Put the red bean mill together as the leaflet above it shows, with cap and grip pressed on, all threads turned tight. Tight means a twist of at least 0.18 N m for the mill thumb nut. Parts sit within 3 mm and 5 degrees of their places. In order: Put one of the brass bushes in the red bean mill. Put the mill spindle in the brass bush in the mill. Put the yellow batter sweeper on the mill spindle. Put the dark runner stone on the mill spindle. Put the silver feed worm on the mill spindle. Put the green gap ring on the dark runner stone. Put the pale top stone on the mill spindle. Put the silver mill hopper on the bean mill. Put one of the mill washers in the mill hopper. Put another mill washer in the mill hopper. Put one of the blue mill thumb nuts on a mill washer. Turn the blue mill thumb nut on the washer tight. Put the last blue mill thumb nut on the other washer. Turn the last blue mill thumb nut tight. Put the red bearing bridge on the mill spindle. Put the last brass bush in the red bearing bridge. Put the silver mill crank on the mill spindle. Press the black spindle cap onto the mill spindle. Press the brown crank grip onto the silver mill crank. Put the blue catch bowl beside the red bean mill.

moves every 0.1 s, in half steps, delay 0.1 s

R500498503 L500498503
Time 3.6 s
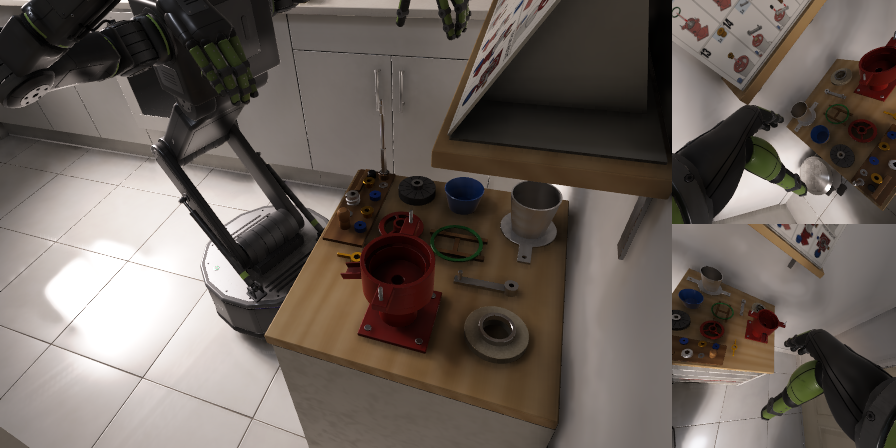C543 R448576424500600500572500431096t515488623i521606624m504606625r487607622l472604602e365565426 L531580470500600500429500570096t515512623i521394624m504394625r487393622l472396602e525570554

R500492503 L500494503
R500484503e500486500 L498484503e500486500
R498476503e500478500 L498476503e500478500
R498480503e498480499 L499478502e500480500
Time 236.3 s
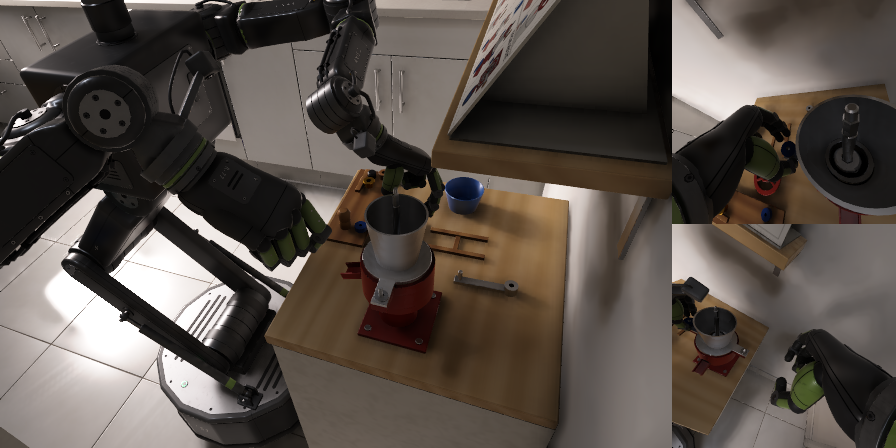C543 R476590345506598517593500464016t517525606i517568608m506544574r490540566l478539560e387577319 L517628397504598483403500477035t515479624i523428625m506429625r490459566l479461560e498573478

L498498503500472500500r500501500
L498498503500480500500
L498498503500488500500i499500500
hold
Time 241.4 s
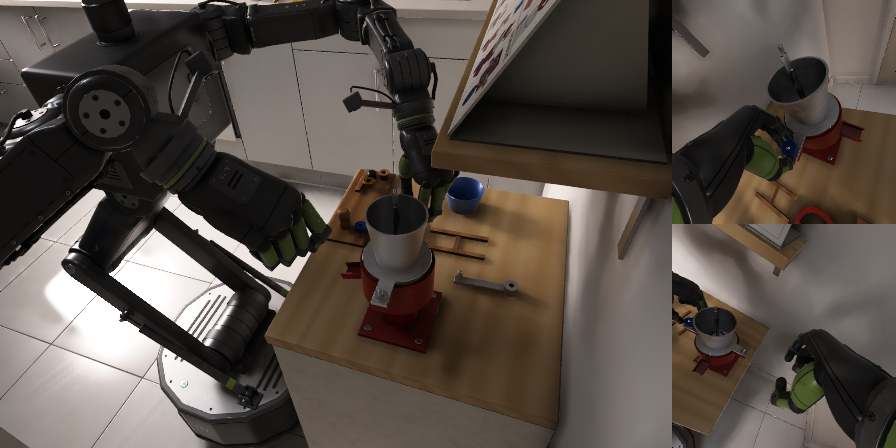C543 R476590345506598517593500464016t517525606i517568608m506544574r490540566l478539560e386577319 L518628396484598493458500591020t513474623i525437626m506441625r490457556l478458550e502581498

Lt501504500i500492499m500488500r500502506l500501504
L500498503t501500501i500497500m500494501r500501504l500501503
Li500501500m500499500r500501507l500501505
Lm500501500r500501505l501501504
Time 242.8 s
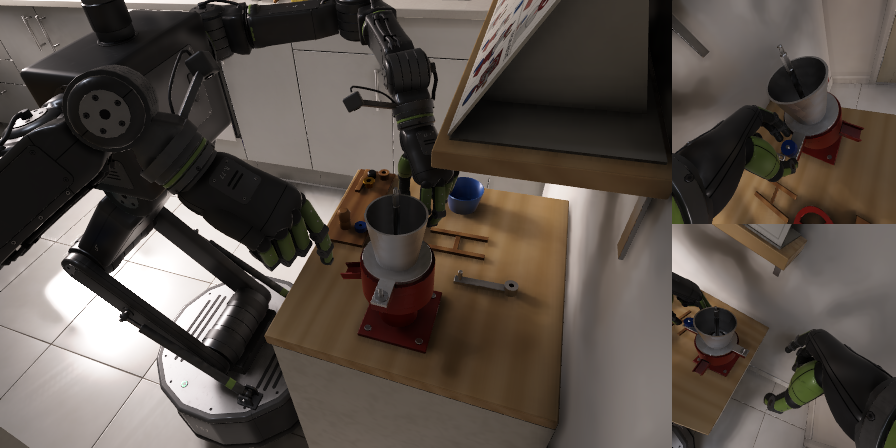C543 R476590345506598517593500464058t517499624i515599625m506544574r490540566l478539560e387577319 L518628396483598493458500591035t515479624i524428625m506428625r490460566l479461559e502581498

Rt499495499
hold
hold
R500516527497492500500t500511501i500492501 L498476503500498500500
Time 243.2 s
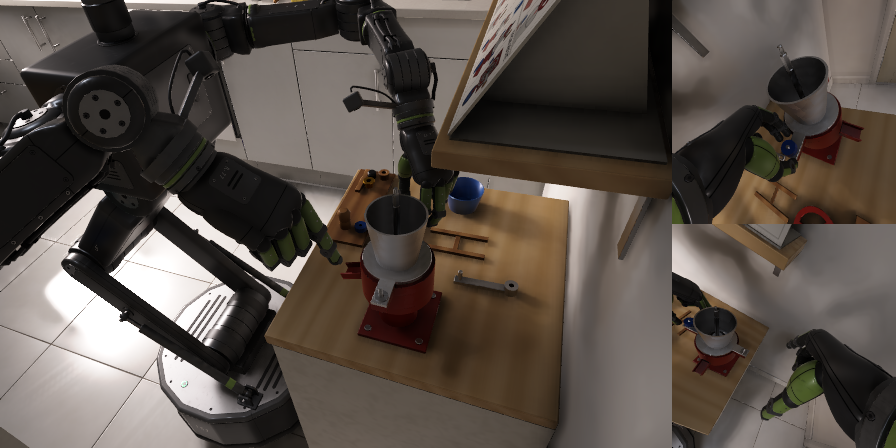C543 R476590345506598517593500464072t515488623i515605624m506544574r490540566l478539560e387577319 L518628396483598493458500591035t515479624i524428625m506428625r490460566l479461559e502581498

R503536554497482500500i500489502 L498452506500494500500
R508552578497474500500t500515501i500486501 L495442521498484499500
R510560589494470501500t500512500i500487500 L491444540500472500500e494450538
R509566596494470501500t500513500i500489500 L487444555500466500500e492448549
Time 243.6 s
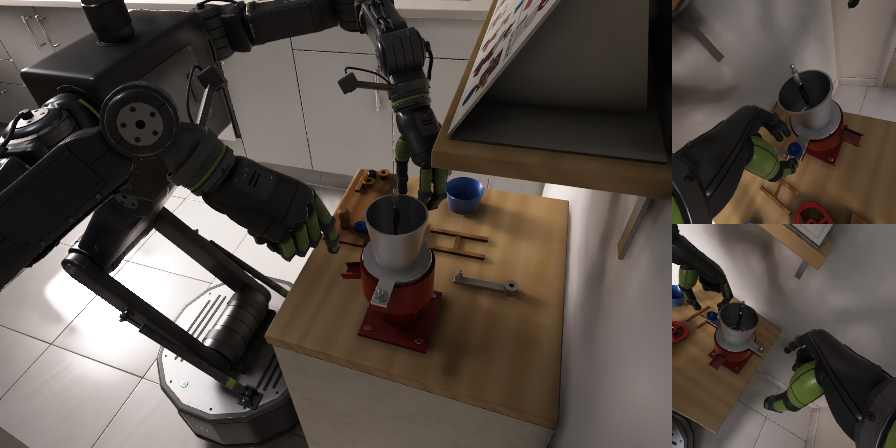C543 R477599356504599515597500477051t515502624i515591626m506544574r490540566l478539560e388579319 L517620399484598491450500587035t515479624i524428625m506428625r490460566l479461559e502577500

R509566593494470501500t500513500i500489500 L484444563500464500500
R512566593496468499500t500512500i500488500 L480444565500462500500
R514566592496468499500t500501500i500499500 L481444563500462500500
R516568593496470499500t500505499i500495499m500500498r500500498l501501498 L480442562502464501500
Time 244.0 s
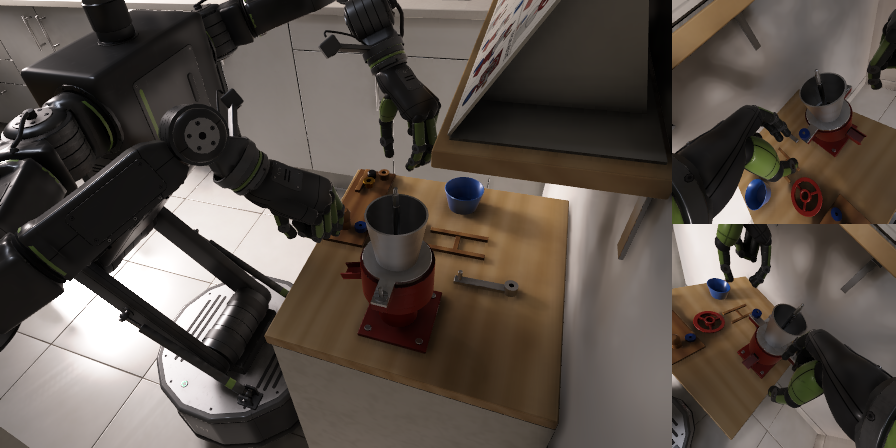C543 R479613376500599511600500500028t515517625i515577626m506544574r490540566l478539560e397583320 L514608412488598487428500570035t515479624i524428625m506428625r490460566l479461559e500567511

R519568593496470499500t500502500i500496500m500500501r499500500l501500500 L481442563502464501500
R520566591494468498500m500500501r500500501e571526525 L481444563502462501500
R524566589494468498500i500499500r500500501l500500501e574526531 L482446559499464502500e476460532
R525566588494470498500t500506499i500494499m500500499r500500499l500500499 L483456547500472500500
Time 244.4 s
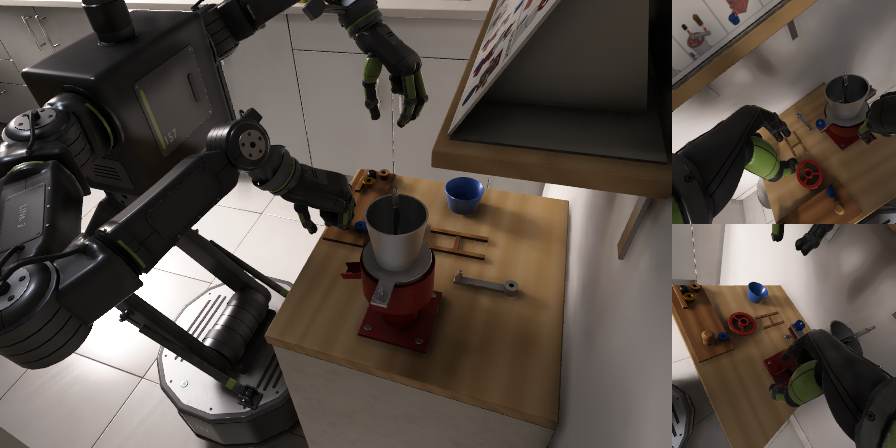C543 R483629395498600507597500523025t515519624i516573626m506544574r490540566l479539559e412589325 L510596425492598485412500547035t515479624i524428625m506428625r490460566l479461559e496559520

R525566588497470498500t500502500i500498500m499500500r500500499l500501500 L488468533502480501500
R525568588497470498500t500505499i500494499m500500498r500500498l500500499 L494482518502490501500
R526568586495470496500t500499500i500503500m500500501r500500501l500500501 L497490508502496501500
R526568586495470496500r500500501
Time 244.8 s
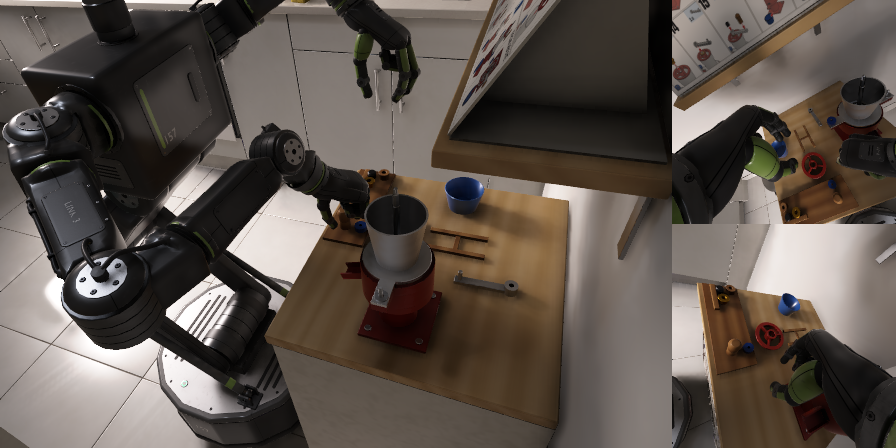C543 R489643413498600503589500545018t515523624i516569625m506544573r490540565l478539559e428596334 L509591431493598484407500536035t515479624i524428625m506428625r490460566l479461559e493554525

R526562583495472496500
R519550569498476496500
R512536548498482496500
R507518525
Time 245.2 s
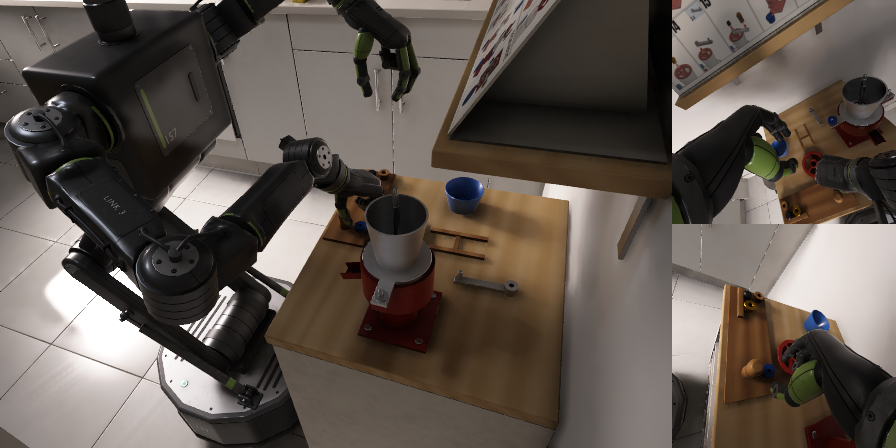C543 R495656430499600500579500561022t515521624i516573625m506544574r490540566l478539560e440604346 L509591431493598484407499536035t515479624i524428625m506428625r490460566l479461559e492554525

R501506508
hold
hold
hold
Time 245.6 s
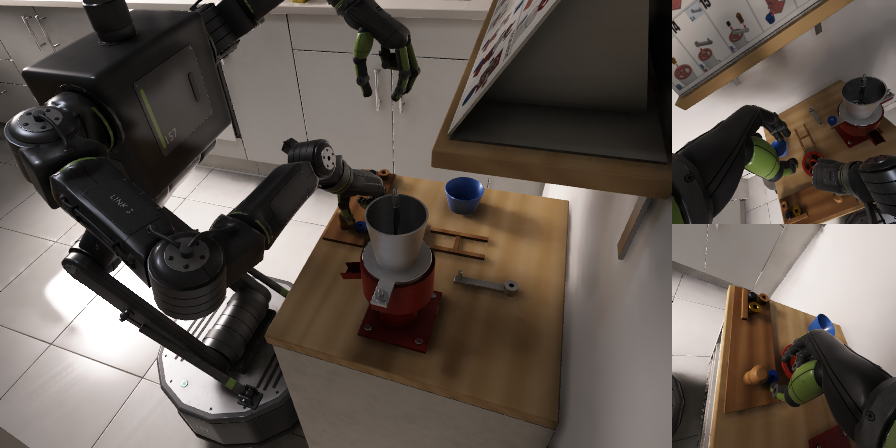C543 R496658432500600500578500563022t515521624i516573625m506544574r490540566l478539560e442605349 L509591431493598484407499536035t515479624i524428625m506428625r490460566l479461559e492554525

hold
R497498500500498500500
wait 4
R498498499 L497498498
L495498496
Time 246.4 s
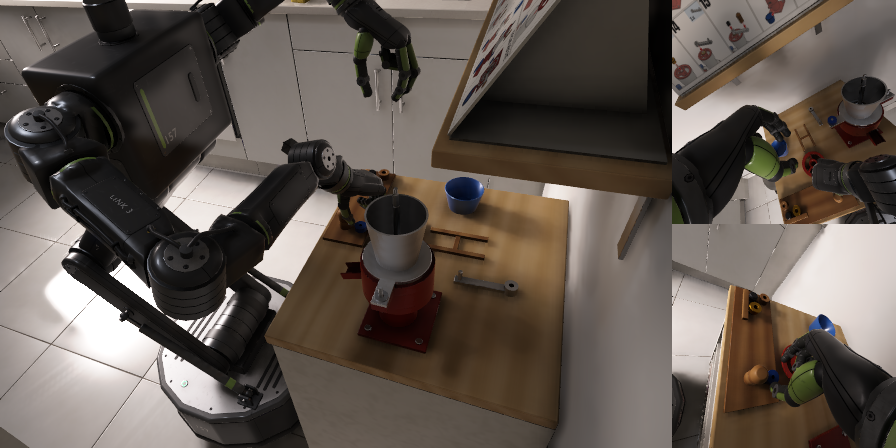C543 R495658432500600500577500563022t515521624i516573625m506544574r490540566l478539560e441605349 L509591431493598484407499536035t515479624i524428625m506428625r490460566l479461559e492554525

R500498497
hold
hold
hold
R497512498502502501500
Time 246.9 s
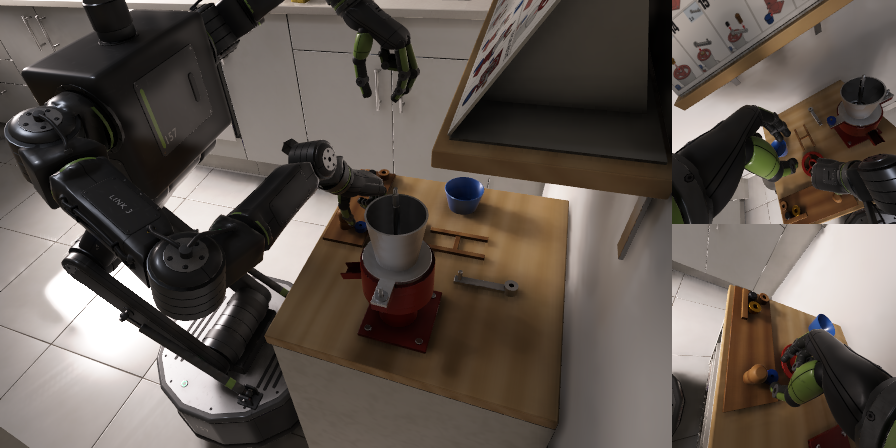C543 R496658431500600500577500563022t515521624i516573625m506544574r490540566l478539560e441605349 L508591431493598484407499536035t515479624i524428625m506428625r490460566l479461559e493554524

R496528495
R496534495
R498526499
R498516499
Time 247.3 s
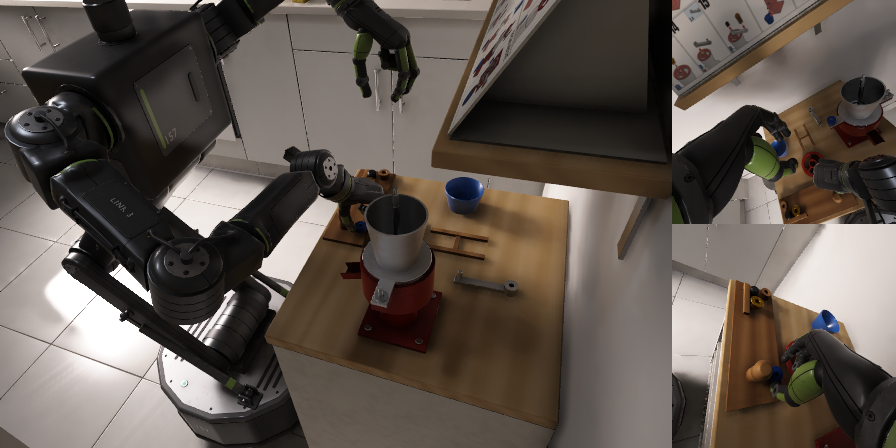C543 R495663431499600501578500563022t515521624i516573625m506544574r490540566l478539560e440608349 L508591431493598484407499536035t515479624i524428625m506428625r490460566l479461559e493554524

hold
hold
Rt500504500i500497500
hold
Ri500497500
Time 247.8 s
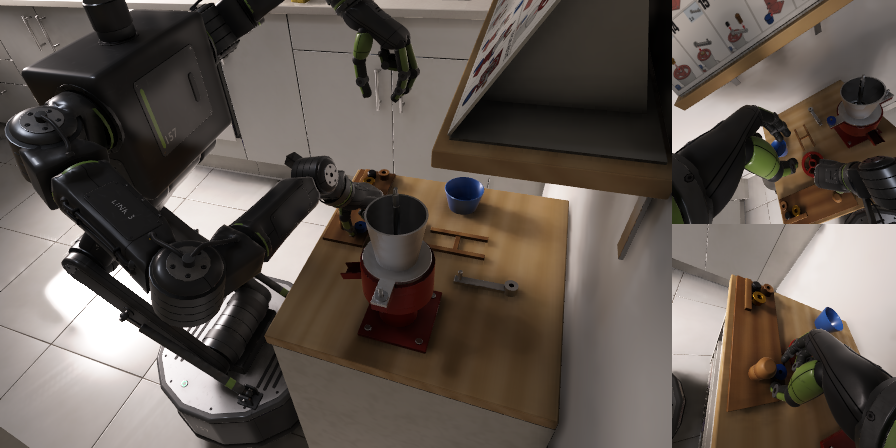C543 R496665431499600501578500563021t515522624i516573625m506544574r490540566l478539560e440609349 L508591431493598484407499536035t515479624i524428625m506428625r490460566l479461559e493554524

Rt499503500i499497500
Ri499497500
Rt500503500i500497500
Rt500503500i500496500
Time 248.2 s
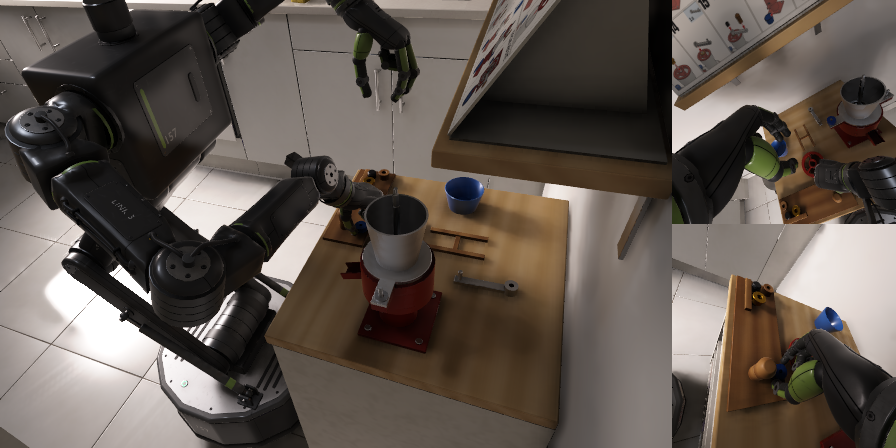C543 R496665431499600501578500563015t515526624i515569625m506544574r490540566l478539560e440609349 L508591431493598484407499536035t515479624i524428625m506428625r490460566l479461559e493554524

Rt500503500
Rt500503500i500496500
Rt500499500i500499500
R497498500t501504499i501496499m500500499r500500499l501500499
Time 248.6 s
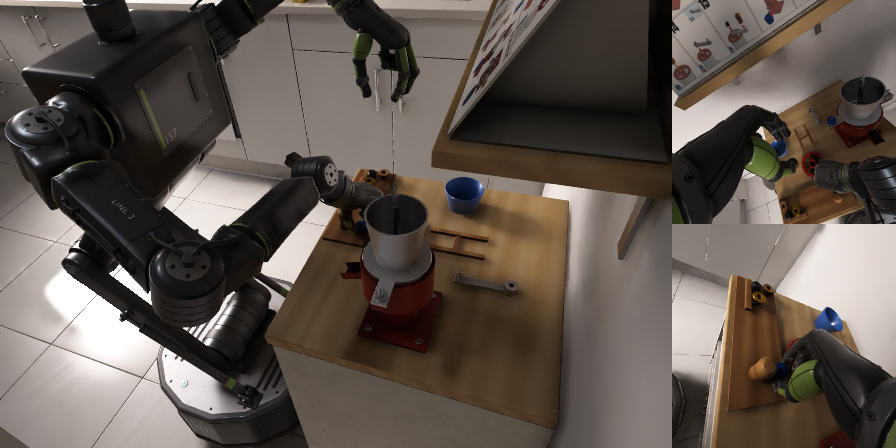C543 R496665431499600501578500563011t515529624i515566625m506544574r490540566l478539560e440609349 L508591431493598484407499536035t515479624i524428625m506428625r490460566l479461559e493554524

Rt501508498i501492498m500500497r500500497l501500497
Rt501509498i501492498
Rt501509498i501491498m500500497r500500497l501500497
Rm500500497r500500497l501500497
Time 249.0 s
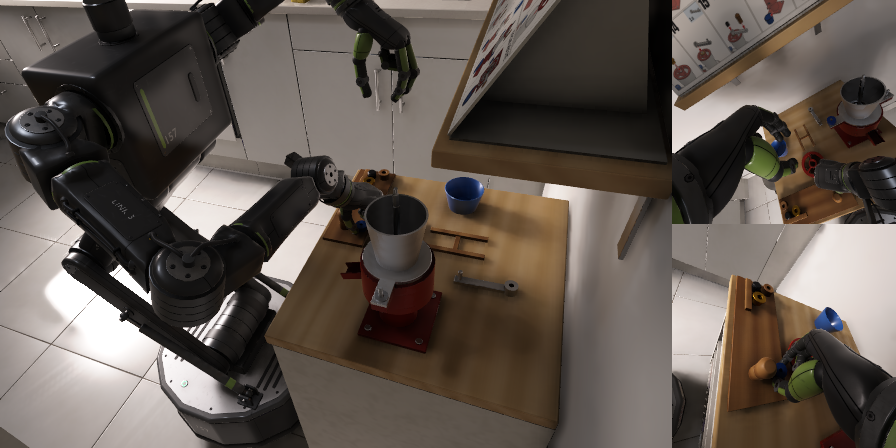C543 R495665431499600501578500563009t515530624i516565625m506544572r490540563l479539557e440609349 L508591431493598484407499536035t515479624i524428625m506428625r490460566l479461559e493554524

Rm500500497
Rm500500497r500500497l500500498
R498494499t500509498m500500497r500501497l500500498
R498474499501502498500
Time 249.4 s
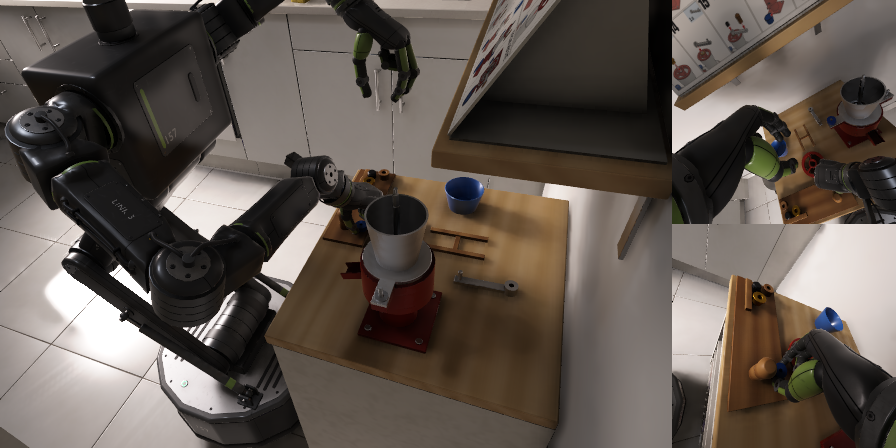C543 R495665431499600501578500563009t515530624i516564625m506544568r490540560l479539554e440609349 L508591431493598484407499536035t515479624i524428625m506428625r490460566l479461559e493554524

R498454493501504498500m500500497r500501498l500501498
R490448473500508500500
R482450450499512502500m500500497r500501498
R474450427500516500500
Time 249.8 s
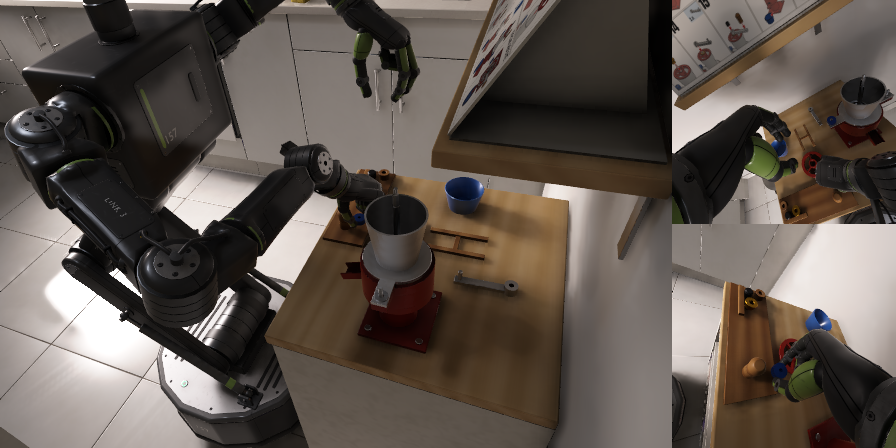C543 R494656427500600501581500559009t515530624i516565625m507544565r490541558l479540552e439605346 L508591431493598484407499536035t515479624i524428625m506428625r490460566l479461559e493554524

R469452413500518500500t501509498m500501498r499501499l500501499
R467452406500516500500
R468454405502516501500
R471454404502516501500r500502499l500501500
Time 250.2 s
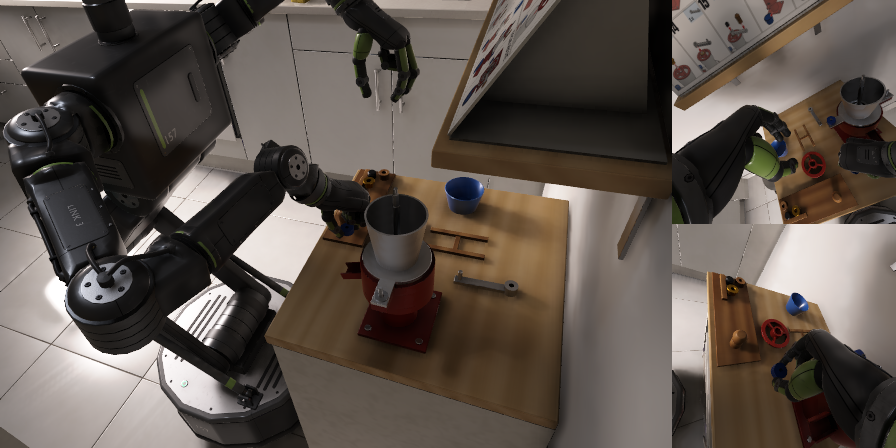C543 R488646408500600501587499549010t515530624i516565625m507545563r490542556l478541551e427599334 L508591431493598484407499536035t515479624i524428625m506428625r490460566l479461559e493554524

R472454406499516502500
R477450406499516502500
R481452404499516502500
R493450401499518502500
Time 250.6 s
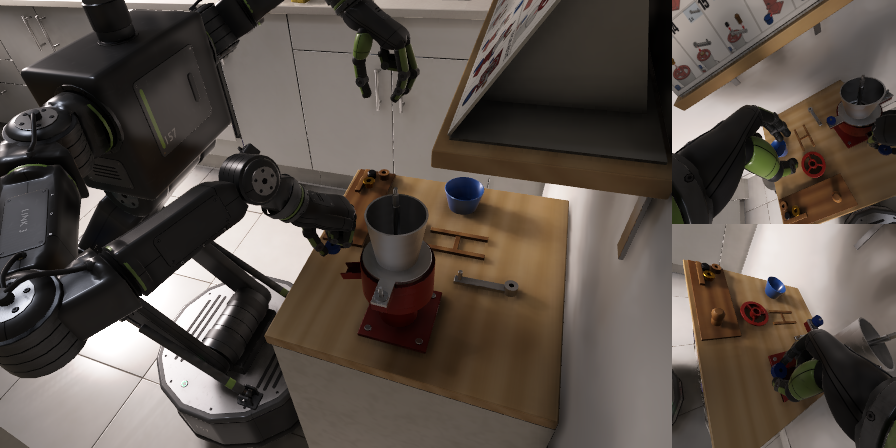C543 R483636388500600501593500538010t515530624i516565625m507545562r490543556l478542551e410592324 L508591431493598484407499536035t515479624i524428625m506428625r490460566l479461559e493554524

R505450402499518502500
R520450408500516500500
R535450414500516500500
R552450429499514502500
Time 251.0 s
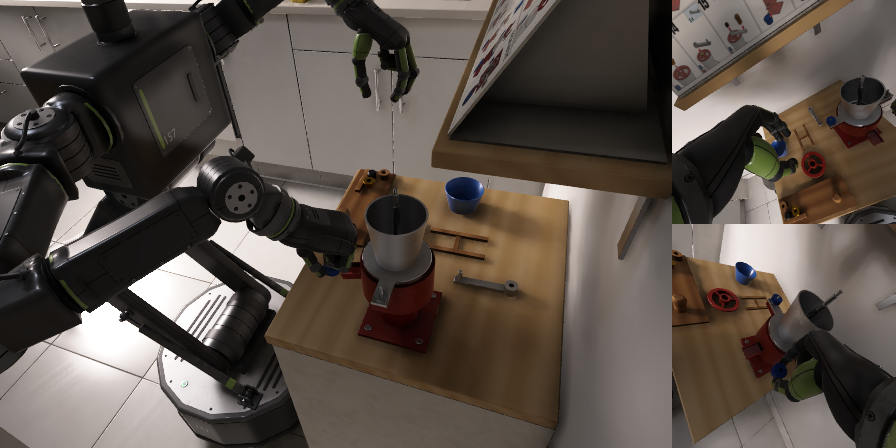C543 R485626367500600501597500526010t515530624i516565625m507545562r490543556l478542551e398587321 L508591430493599484407499536035t515479624i524428625m506428625r490460566l479461559e493554524

R565450448497514500500e543478509 Le500500500
R566462471498512499500e554478515
R557478487498508499500
R534502498498506499500
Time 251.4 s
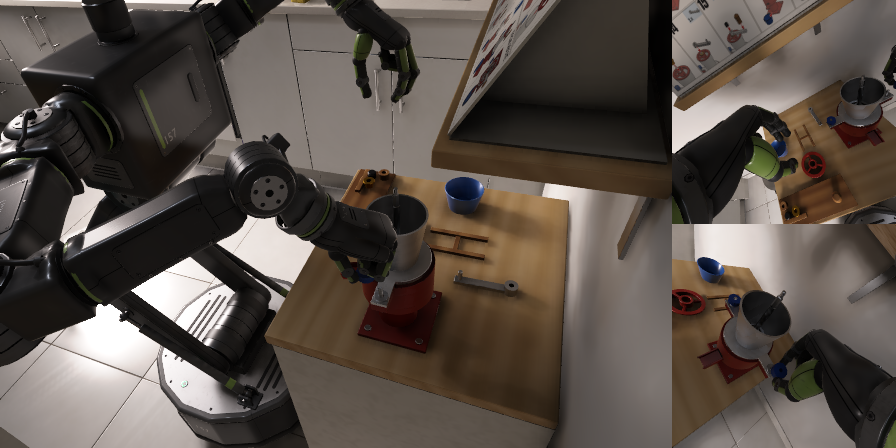C543 R499617357499600501599500517010t515530624i516565625m507545562r490543556l478542551e405583322 L508591430493599484407499536035t515479624i524428625m506428625r490460566l479461559e493554524

R513520499
R502520501
hold
R499500502
